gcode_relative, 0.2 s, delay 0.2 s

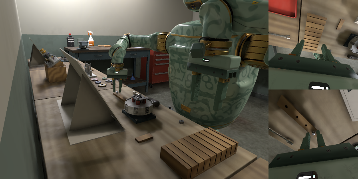R 358 -330 31, 1 0 -100, 87 -50 1, 22. L 385 254 178, 1 0 -100, 0 -100 0, 60. Base. Camera 764 516 342, -50 -81 -31, -86 52 2

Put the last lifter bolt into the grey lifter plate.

T1 G91 G1 X0.0 Y0.0 Z0.0 A0.0 B0.0 C0.0 S0.1
